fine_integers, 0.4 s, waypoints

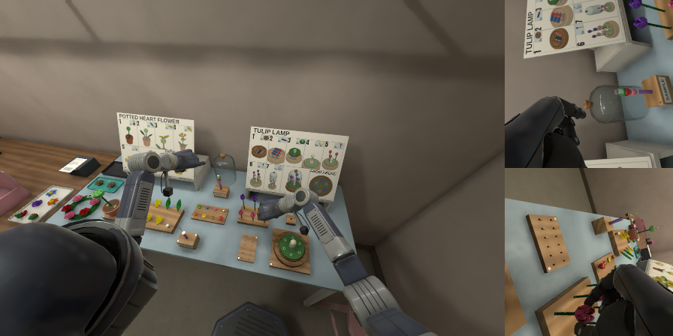R 489 93 886, 34 24 -91, -56 83 0, 10, tips 15 29 125, 15 66 125, 6 44 74, -10 40 66, -21 39 59. L 521 449 1055, 46 44 -77, -69 72 0, 72, tips 15 12 123, 16 -105 124, 6 -44 75, -10 -40 66, -22 -39 60. Base. Camera 111 28 1572, 67 22 -71, 32 -95 0
48940,9251,88556,-7950,26070,1778,1036,1513,2948,12474,1516,6617,12546,624,4353,7407,-970,4044,6567,-2147,3898,5936,52110,44905,105523,-9240,23035,3300,7194,1509,1227,12299,1560,-10548,12382,590,-4386,7473,-1009,-3979,6633,-2152,-3898,5962,0,0,0

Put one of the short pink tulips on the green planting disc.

48967,9234,89048,-7960,26070,1771,0,1646,4076,12154,1676,5537,12235,624,4353,7108,-970,4044,6267,-2097,3948,5686,52134,44903,105503,-9236,23039,3312,7189,1501,1195,12310,1576,-10563,12423,591,-4385,7463,-1018,-3989,6627,-2096,-3934,5916,-7,-7,1
